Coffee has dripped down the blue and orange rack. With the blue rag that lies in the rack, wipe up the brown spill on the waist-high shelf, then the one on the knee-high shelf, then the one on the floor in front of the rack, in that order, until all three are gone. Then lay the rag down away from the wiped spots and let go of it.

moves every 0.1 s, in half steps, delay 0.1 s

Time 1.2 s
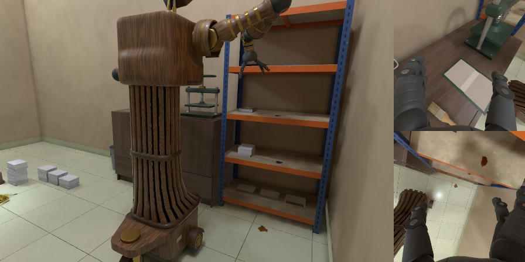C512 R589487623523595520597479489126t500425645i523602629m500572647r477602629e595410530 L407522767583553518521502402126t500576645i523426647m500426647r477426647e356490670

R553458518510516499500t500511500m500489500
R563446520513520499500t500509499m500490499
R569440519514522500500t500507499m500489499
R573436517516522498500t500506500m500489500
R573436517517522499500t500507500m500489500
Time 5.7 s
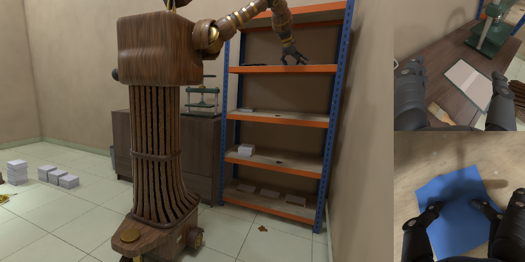C512 R664468652546578542569498428053t500458645i523600631m500529647r477600631e593395560 L407522767583553519521502402126t500576645i523426647m500426647r477426647e356490670

Rm500495500
Rm500495500
Rm500495500
Rm500495500
Rm500495500
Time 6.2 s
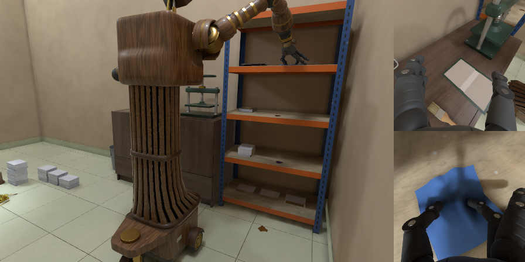C512 R664468652546578542569498428047t500458645i523600631m500523647r477600631e592395560 L407522766583553519521502402126t500576645i523426647m500426647r477426647e356490670

Rm500495500
Rm500495500
Rm500495500
Rm500495500
Rm500495500
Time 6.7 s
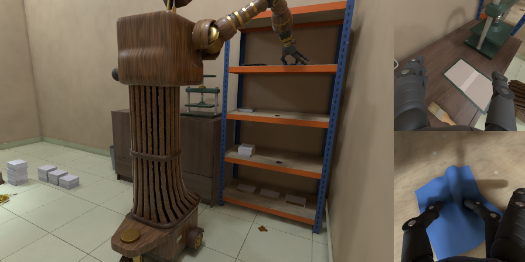C512 R664468652546578542569498428040t500458645i523600631m500517647r477600631e592395560 L407522766583553519521502402126t500576645i523426647m500426647r477426647e356490670

Rm500495500
Rm500495500
Rm500495500
Rm500494500
Rm500494500
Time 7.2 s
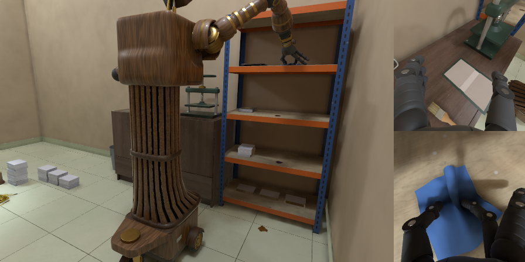C512 R664468652546578542569498428034t500458645i523601631m500510647r477601631e592395560 L407522766583553519521502402126t500576645i523426647m500426647r477426647e356490670

Rm500494500
Rm500494500
Rm500494500
Rt500513499i500500499m500484492r500500499
Rt500525495i500497502m500472480r500497502
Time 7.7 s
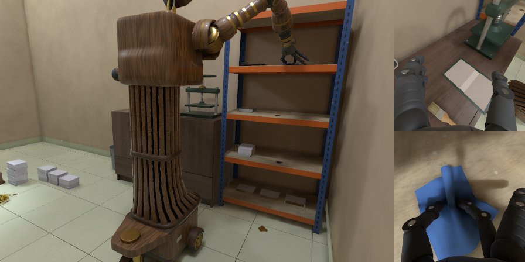C512 R664468652546578542569498428021t500460645i523600631m500498645r477600631e592395560 L407522766583553519521502402126t500576645i523426647m500426647r477426647e356490670

Rt500533491i500495504m500467472r500495504
Rt500527492i500495504m500476481r500495504
Ri500496503m500477482r500495503
R499490494t500525492i500497502r500495503
R494464491
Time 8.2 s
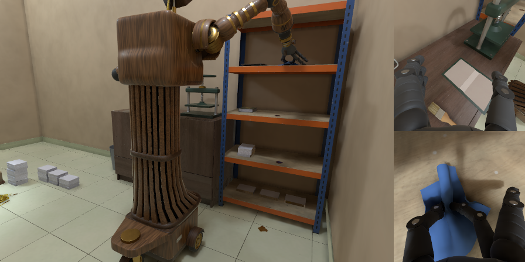C512 R664468652546579541569498428001t500470643i523591639m500488639r477593637e592395561 L407522766583553519521502402126t500576645i523426647m500426647r477426647e356490670

R483440479498498499500i500499500r500499501
R469428460497496498500t500519494m500483488r500501499
R458432448497494498500t500513498i500499500m500490495r500501499
R449444447494494498500i500502499r500501499
R438464449490496501500t500516496i500504497m500487491r500503498
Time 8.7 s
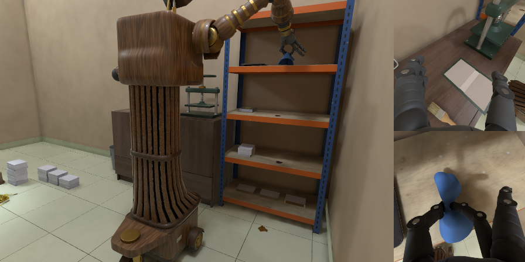C512 R656452643546579541571495430002t500469644i523583644m500489640r477584643e590393547 L407522767583553518521502402126t500576645i523426647m500426647r477426647e356490670

R423486454486500503500t500520494m500483488r500505497
R411506453483502501500t500523492m500480484
R408520451481504497500t500525491m500477481
R417542455480504494500t500526490i500505497m500475479r500503498
R427566461482504491500
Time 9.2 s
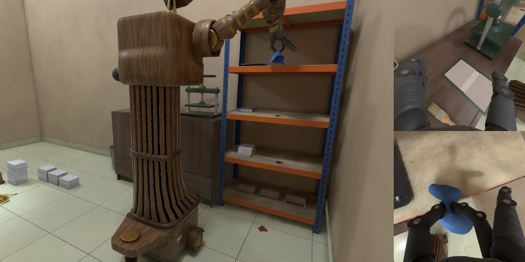C512 R634452630548583529571484431001t500470644i523583644m500489640r477587642e588400529 L407523767583553518521501402126t500576645i523426647m500426647r477426647e356490671

R441582473487502491500 L501496498
R459594490492500494500 L505498503
R474590499495500497500t500523492m500479483 L508502506
R480572501t500516495i500500499m500485490r500501499
R485542497t500510497i500499500m500493496
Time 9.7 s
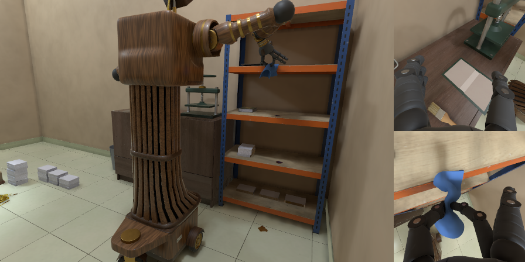C512 R622474626553582522569473432001t500471644i523587641m500489640r477586642e598422527 L408523767583553518520502402126t500576645i523426647m500426647r477426647e356490670

R491514499i500501499
R495502504
Rt500512497m500490494r500505497 L499502502
Rt500511498m500492496
hold
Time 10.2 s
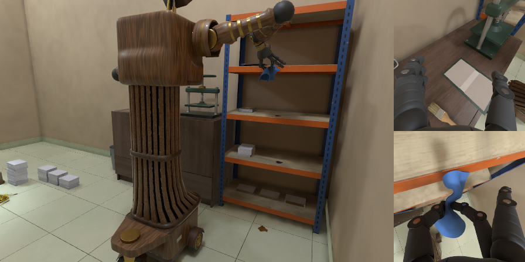C512 R620478626554582522569473432002t500470644i523583644m500490641r477585643e598422528 L407523767583553518521502402126t500576645i523426647m500426647r477426647e356490670

R501498498t500511497
hold
R499500502
R499506502
R501514498498498499500 L500498500
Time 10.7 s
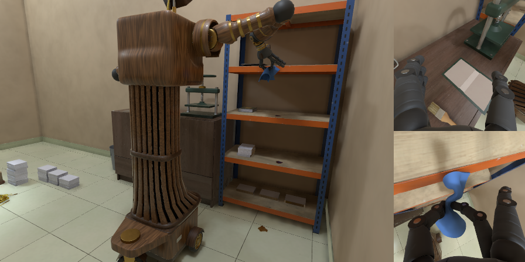C512 R620478626554582522569473432002t500470645i523583644m500490641r477588641e598421528 L407522767583553519521502402126t500576645i523426647m500426647r477426647e356490670

R501522498498496499500
R500528500500496500500
R498536503501496498500
R497542505
R495544504501498498500e509566501
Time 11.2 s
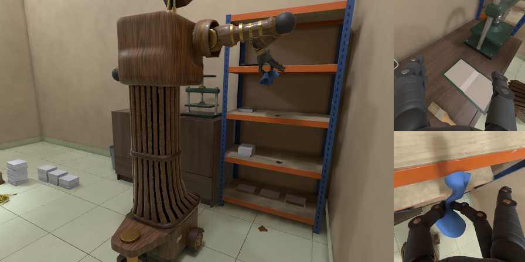C512 R620488627554581523571472435002t500470645i523583644m500490641r477588641e601434528 L407522767583553518521502402126t500576645i523426647m500426647r477426647e356490670

R492544502501496498500e507598497 Le500500500
R492546502501498498500t500512497m500490494e502592501 Le500500500
R490546501502500497500t500511497m500492495e494580501
R488542499e494548498 L500500500
R487536498503502499500e493550500
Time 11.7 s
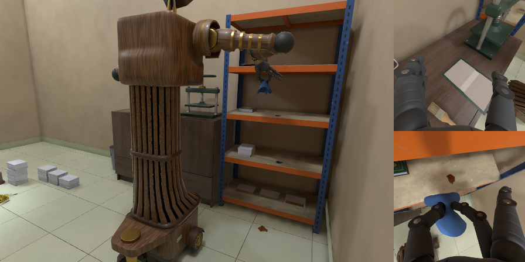C512 R618499627555580526571472435002t500470645i523583644m500490641r477588641e602455528 L407522767583553518521502402126t500576645i523426647m500426647r477426647e356490670

R487532498503502499500e489572498
R490526501
R493518500501500498500
R494512501
R496506502
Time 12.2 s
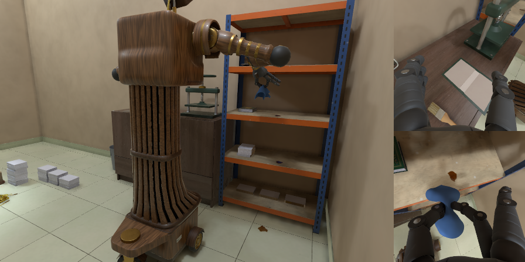C512 R616506627556579526570472434002t500470645i523583644m500490641r477588641e599470528 L407522767583553519521502402126t500576645i523426647m500426647r477426647e356490670

R498502499500502500500
hold
L499498497
R498498496
R501496498
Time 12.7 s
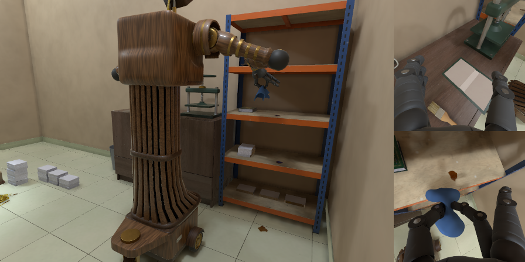C512 R615507627556579526570472434002t500470645i523583644m500490641r477588641e598474529 L407522766583553519521502402126t500576645i523426647m500426647r477426647e355490670

L503502502
L503502502
R500500500 L502500501
hold
hold
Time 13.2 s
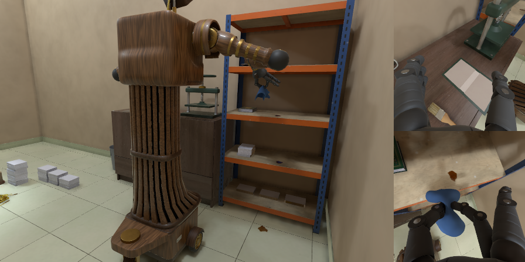C512 R616507627556579526569472434002t500470645i523583644m500490641r477588641e598474529 L407522767583553518521502402126t500576645i523426647m500426647r477426647e356490670

hold
hold
hold
hold
hold
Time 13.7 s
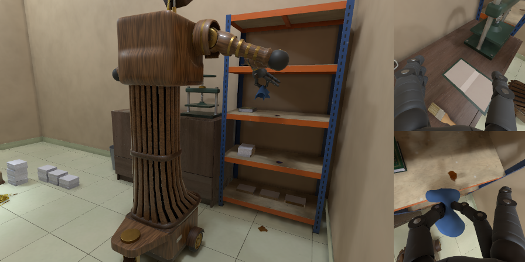C512 R616507627556579526569472433002t500470645i523583644m500490641r477588641e598474529 L408522767583553518521502402126t500576645i523426647m500426647r477426647e356490670

hold
hold
hold
hold
hold
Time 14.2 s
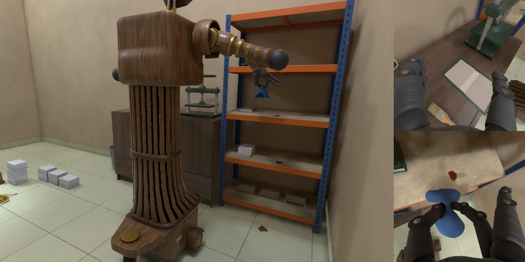C512 R616507627556579526569472433002t500470645i523583644m500490641r477588641e598474529 L408522767583553518521502402126t500576645i523426647m500426647r477426647e356490670

hold
hold
hold
hold
R503528502502496501500 L476512486496494499500
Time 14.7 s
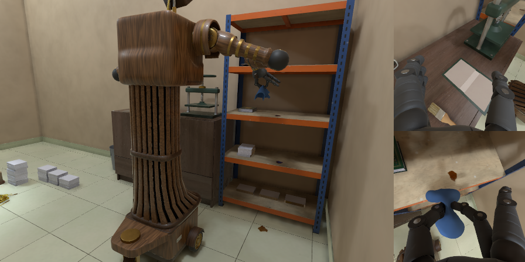C512 R616507627556579526569472433002t500470645i523583644m500490641r477588641e598474529 L408522767583553518521502402126t500576645i523426647m500426647r477426647e356490670

R510560507503494502500 L452526475489488498500
R528576512506494502500t500512496i500505497m500490494 L437532468485486497500
R549580523506492502500t500515495m500487491 L429536465482484498500
R568574531508492503500t500518494i500505497m500483488 L427540466481484499500
R578564538509492504500t500521493m500480485 L426538467483484501500
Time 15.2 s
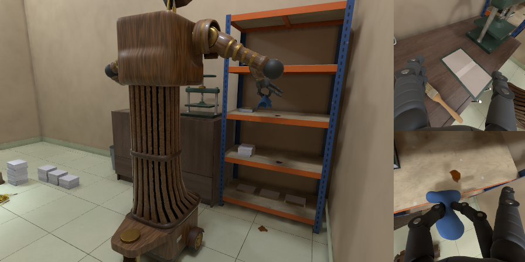C512 R624525631552579532574477437001t500470645i523586642m500490641r477588641e592485527 L392531759581554522533489406126t500576645i523426647m500426647r477426647e347485663

R582554540511492502500t500523491m500477482 L423536471483484501500
R581546541513492502500t500526490m500475479 L422536470480484501500
R573548531512494501500 L422534470482482502500
R564552519 L422534472483480503500
R555556510 L421534474485480504500
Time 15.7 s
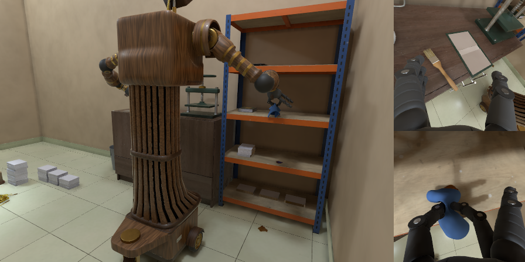C512 R647542642548577542578484440001t500471644i523589640m500489640r477588641e585504539 L368542750576560526550473418126t500576645i523426647m500426647r477426647e338475657

R547558509 L422536477487480506500
R524550518 L423540478488478504500
R496536528 L426546477489474505500
R466518533t500523492m500478483 L431552478491474506500
R450506524t500517495i500499501m500485490r500499500 L438558478491474506500
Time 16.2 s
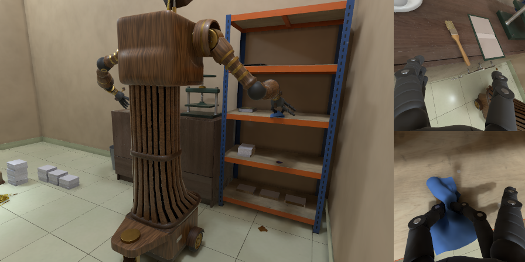C512 R651554647548577542578484440001t500471644i523589640m500489640r477588641e580512548 L349553745567566535567468433126t500576645i523426647m500426647r477426647e337474654

R468502501t500516495m500486491 L447566479493472507500
R500504478t500519494m500482488r500501499 L456572480494470508500
R536504471t500522492i500501499m500479484 L467578481497470508500
R561502473t500525491m500476481 L478580483500470507500
R560504497t500526490i500499500m500475479 L493574488500474507500
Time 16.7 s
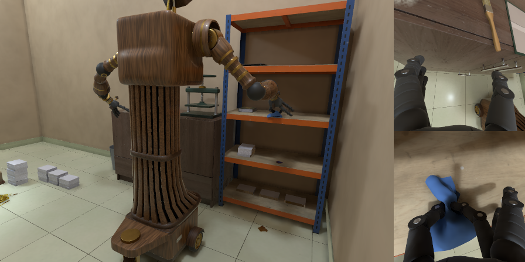C512 R652553644548576543578484440001t500471644i523588641m500489640r477583644e580511546 L335575739550572549586470458126t500576645i523426647m500426647r477426647e339486647

R542504523i500497502 L502560494501480506500
R505502544i500496502 L504534498501490503500
R471502551m500475480
R453502538500500500500
R450502517i500497501
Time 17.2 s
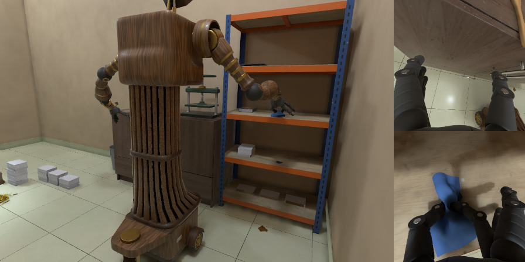C512 R653553653548577543578485440000t500471644i523583643m500489640r477583643e578514556 L335584738543573553590472466126t500576645i523426647m500426647r477426647e341491644

R481502489 L500498500
R520502470i500496501
R552504472i500497501
R565504485
R551502510
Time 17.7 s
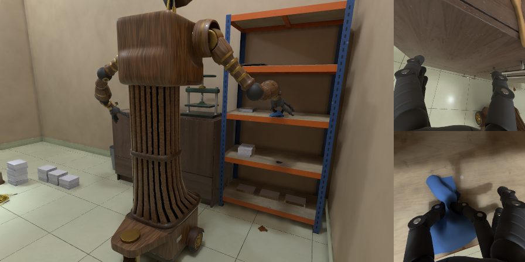C512 R655554650548576543578485440001t500471644i523579644m500489640r477583643e579513553 L335584738543573553590472466126t500576645i523426647m500426647r477426647e341491644

R526502534
R488502547
R457502546
R449502526
R457502500
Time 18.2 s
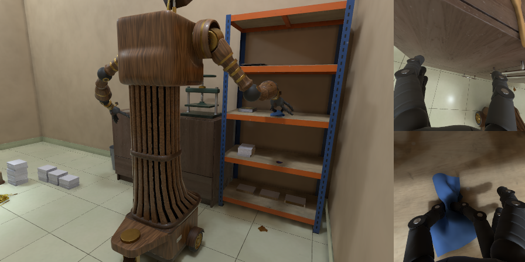C512 R654553659548576543578485440001t500471644i523578645m500489640r477583643e578515564 L335584738543573553590472466126t500576645i523426647m500426647r477426647e341491644

R478504468
R495502442
R497494433
R486484438
R472464452
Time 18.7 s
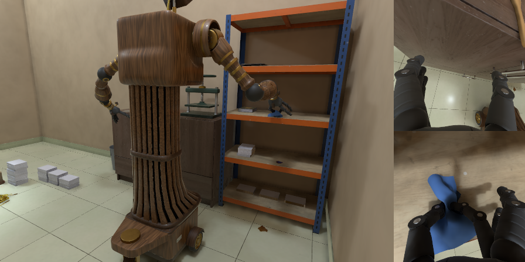C512 R649553648548576543578485440001t500471644i523578645m500489640r477583643e578514551 L336584738543573553590472466126t500576645i523426647m500426647r477426647e341491645

R455446463
R434442468
R419448470
R412462470
R410476469
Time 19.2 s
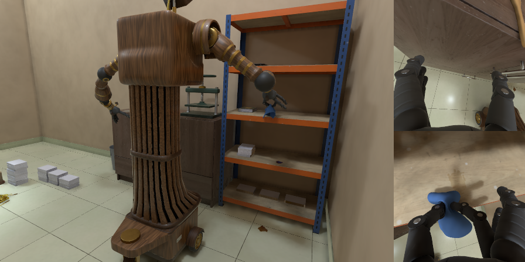C512 R632539638549576543578484440001t500471644i523578645m500489640r477583643e584500531 L335584738543573553590472466126t500576645i523426647m500426647r477426647e341491644

R407488467
R406496464
R417498469
R437498475
R467500488t500523492i500499501m500478483
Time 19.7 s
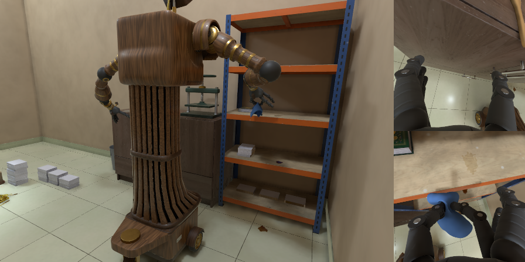C512 R608537629548576543578484440001t500471644i523578645m500489640r477583643e586488519 L335584738543573553590472466126t500576645i523426647m500426647r477426647e341491644

Rt500517495i500497501m500484490r500504498
R500500500t500512497m500491495
Rt500510497i500499501m500493496
Ri500501500m500492496r500502498
hold
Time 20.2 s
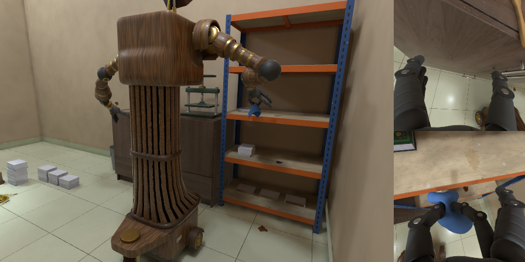C512 R605537628548577543578484440002t500470645i523576646m500490641r477587641e586487518 L336584738543573553590472466126t500576645i523426647m500426647r477426647e341491645

Ri500501499r500499500
R500504500r500496502 L500504500
R500512500r500494503e500510500 L500512500e498510499
R500522500e504518501 L500522500e497520498
R500530500r500496502e504528501 L500530500e497530498
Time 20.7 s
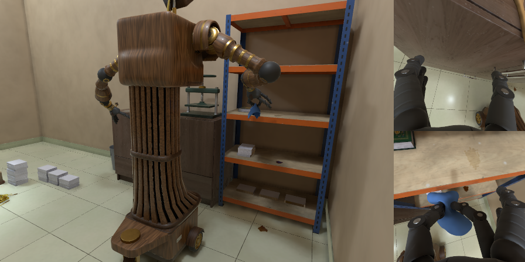C512 R605539628548577543578484440002t500470645i523577645m500490641r477582643e585489517 L336586738543573553590472466126t500576645i523426647m500426647r477426647e341492645

R500538500r500496502e498540499 L500538500e500538500
R500548500e489554498 L500548500e506550502
R500550500e488558499 L500550500e508552503
R500546500e493552500 L500548500e504548501
R500542500e500542500 L500542500e500542500
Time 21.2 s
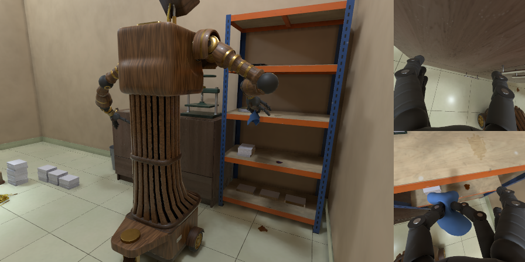C512 R605552628548577543578484440002t500470645i523577645m500490641r477578645e584502517 L336598738543573553590472466126t500576645i523426647m500426647r477426647e342504645

R500540500e503538499 L498540499e498538499
R500540500e500540500 L498540499e498540499
R498540499e500542500 L500542500e500540500
R500542500e500542500 L500542500e500542500
R500542500e500540500 L500542500e498540499
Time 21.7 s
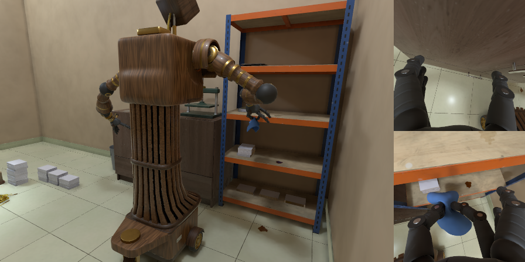C512 R605564628548577543578484440002t500470645i523577645m500490641r477578645e584514517 L336610738543573553590472466126t500576645i523426647m500426647r477426647e342516645

R500540500e500540500 L500540500e498540499
R500540500e500540500 L500540500e500540500
R500540500e500538500 L500540500e498540499
R500540500e500540500 L500540500e500540500
R498540499e498542499 L500540500e500540500
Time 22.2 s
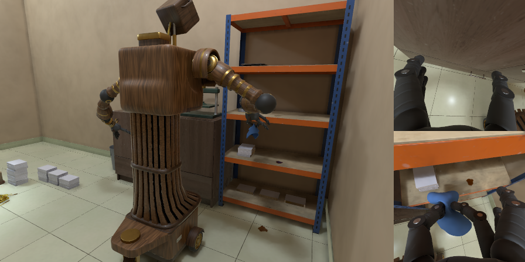C512 R605577628548577543578484440002t500470645i523577645m500490641r477578645e584528517 L335623738543573553590472466126t500576645i523426647m500426647r477426647e342530645

R500540500e500540500 L500540500e500540500
R500540500e500540500 L500540500e500540500
R500538500e502538501 L500538500e498538499
R500534500e507530500 L500534500e495534497
R500526500e516516501 L500526500e489524495
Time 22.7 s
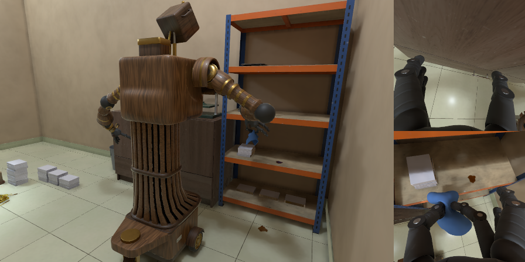C512 R605587628548577543578484440002t500470645i523577645m500490641r477578645e584537517 L336633738543573553590472466126t500576645i523426647m500426647r477426647e342539645

R500516500e512508501 L500518500e492516497
R500506500
L500500500500500500500
hold
hold
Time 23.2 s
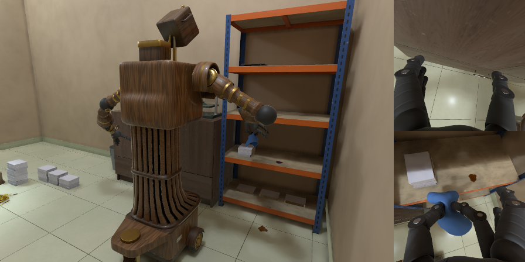C512 R605589628548577543578484440002t500470645i523577645m500490641r477578645e586540518 L335636738543573553590472466126t500576645i523426647m500426647r477426647e341543644

hold
hold
R523520498
R546538499501500498500
R563552499
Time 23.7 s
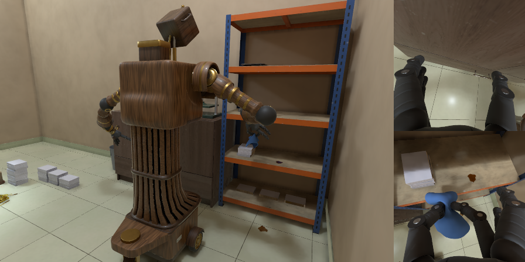C512 R609593628548577543578484440002t500470645i523577645m500490641r477578645e585540518 L335636738543573553590472466126t500576645i523426647m500426647r477426647e341543644

R576560498501500498500t500514496m500489493
R582562497502500497500t500517495m500485490
R586560497t500520494m500482487
R587558500t500523492m500479484
R589554504503500499500t500525491m500476481
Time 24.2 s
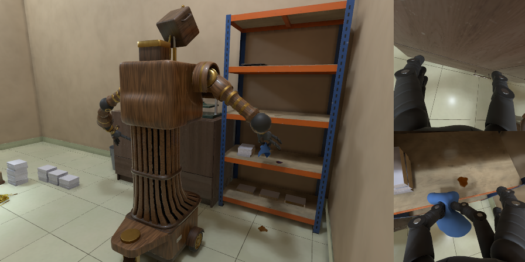C512 R631609627549575543578484440001t500471645i523577645m500490641r477578645e581549520 L336636738543573553590472466126t500576645i523426647m500426647r477426647e341543644

R591548508t500526490m500475479
R592546510501500498500
R582546514
R569550515501500498500
R552560523
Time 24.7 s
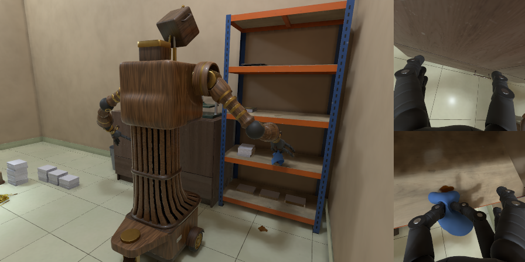C512 R657625630549575544578484440001t500471644i523577645m500489640r477578645e577563538 L336636738543573553590472466126t500576645i523426647m500426647r477426647e341543644

R537568532
R521566538
R505556539
R479536539
R458514534t500523491m500478482r500499500
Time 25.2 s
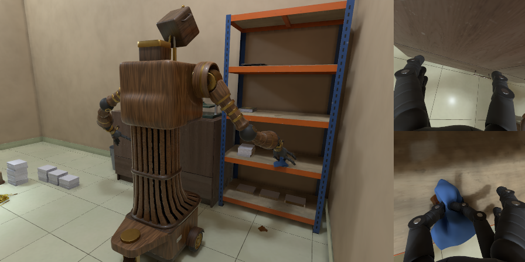C512 R661640639550574545578484440001t500471644i523577645m500489640r477578645e574570555 L336636738543573553590472466126t500576645i523426647m500426647r477426647e341543644

R457504514t500521493i500499501m500481486
R470502495t500522492m500479484
R506502477t500524491i500500501m500476481
R540502469t500526490m500475479
R559502479
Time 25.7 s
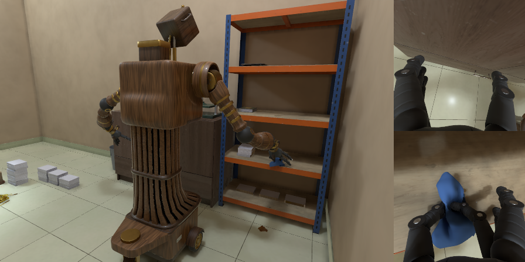C512 R656641639550574545578484439001t500471644i523577646m500489640r477577645e570573554 L335636738543573553590472466126t500576645i523426647m500426647r477426647e341543644

R559502498t500523491i500500499m500478482
R535500523t500517495m500484490r500498501
R504500541t500516495m500486490r500499500
R472500546t500519494i500499500m500482487
R451502537t500522492i500500501m500479484r500501500
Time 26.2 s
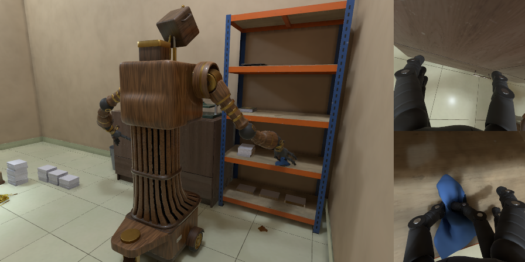C512 R664641644550574545578484440001t500471644i523577645m500490641r477576646e575570564 L336636738543573553590472466126t500576645i523426647m500426647r477426647e341543644

R453502517t500525491m500476481
R471500493t500526490m500475479r500501500
R507502476
R543502468i500501499
R560500482
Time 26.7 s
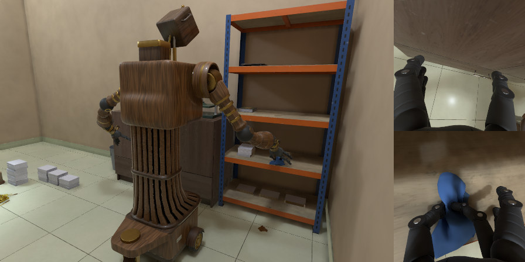C512 R659641644550574545578484439001t500471644i523577646m500490640r477577646e571573561 L335636738543573553590472466126t500576645i523426647m500426647r477426647e341543644

R558500503
R532500524t500523492i500499500m500477483
R500500540t500517495i500497501m500484490r500498501
R469500547t500511497i500497501m500491495r500497501
R450500539t500514496i500499500m500487492r500499500
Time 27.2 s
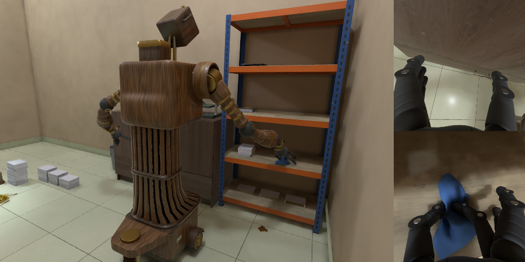C512 R667641649550574545578484440001t500471644i523576646m500490641r477577646e576568571 L335636738543573553590472466126t500576645i523426647m500426647r477426647e341543644

R452502514t500518494i500501500m500483488r500501499
R469502485t500521493m500480485
R486502457t500523491m500477482
R499498437t500526490m500474479r500501500
R494486436
